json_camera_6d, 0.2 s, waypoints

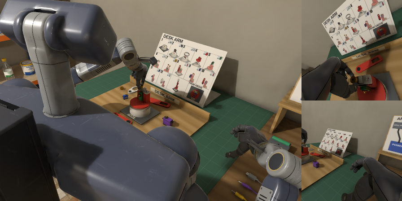R 265 140 730, -38 39 84, 45 -72 53, 68, tips 15 5 124, 24 89 125, 6 88 125, -10 40 66, -22 39 59. L -46 -71 1043, -4 84 54, -35 50 -79, 7, tips 15 -31 124, 15 -63 125, 6 -44 73, -10 -40 65, -21 -39 59. Base. Camera 657, 3 -84 -55
{"right": {"position": [0.265, 0.140, 0.730], "rotation": [-0.812, -0.575, -0.098, 0.446, -0.720, 0.531], "gripper": 0.068, "thumb": [0.015, 0.005, 0.124], "index": [0.024, 0.089, 0.125], "middle": [0.006, 0.088, 0.125], "ring": [-0.010, 0.040, 0.066], "little": [-0.022, 0.039, 0.059]}, "left": {"position": [-0.046, -0.071, 1.043], "rotation": [0.935, 0.227, -0.273, -0.352, 0.497, -0.793], "gripper": 0.007, "thumb": [0.015, -0.031, 0.124], "index": [0.015, -0.063, 0.125], "middle": [0.006, -0.044, 0.073], "ring": [-0.010, -0.040, 0.065], "little": [-0.021, -0.039, 0.059]}, "base": [0.000, 0.000, 0.000]}

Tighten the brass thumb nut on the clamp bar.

{"right": {"position": [0.264, 0.139, 0.730], "rotation": [-0.813, -0.574, -0.097, 0.446, -0.721, 0.531], "gripper": 0.068, "thumb": [0.014, 0.005, 0.124], "index": [0.024, 0.089, 0.125], "middle": [0.006, 0.088, 0.125], "ring": [-0.010, 0.040, 0.066], "little": [-0.021, 0.039, 0.059]}, "left": {"position": [-0.048, -0.071, 1.043], "rotation": [0.681, 0.420, -0.600, -0.731, 0.342, -0.590], "gripper": 0.000, "thumb": [0.017, -0.045, 0.120], "index": [0.018, -0.047, 0.121], "middle": [0.006, -0.044, 0.070], "ring": [-0.010, -0.040, 0.062], "little": [-0.021, -0.039, 0.056]}, "base": [0.000, 0.000, 0.000]}
